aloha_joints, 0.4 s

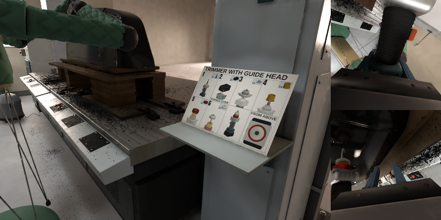R joints 81 14 -68 112 -129 80 131, 723 231 533, 55 49 -68, -40 -55 -73, 36. L joints 70 62 -40 103 -43 91 64, 680 333 659, -16 -82 -54, 30 -57 77, 64. Torso joints 771. Base. Camera 43 -1217 461, 65 69 -30, 73 -69 0
[1.230, 1.087, -0.694, 1.792, -0.749, 1.584, 1.119, 0.58, 1.412, 0.252, -1.189, 1.947, -2.243, 1.398, 2.284, 0.33, 0.771, 0.000, 0.000, 0.000]

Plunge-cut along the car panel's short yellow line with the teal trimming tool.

[1.196, 1.182, -0.650, 1.828, -0.686, 1.601, 1.083, 0.49, 1.410, 0.254, -1.190, 1.945, -2.242, 1.395, 2.281, 0.33, 0.772, 0.000, 0.000, 0.000]
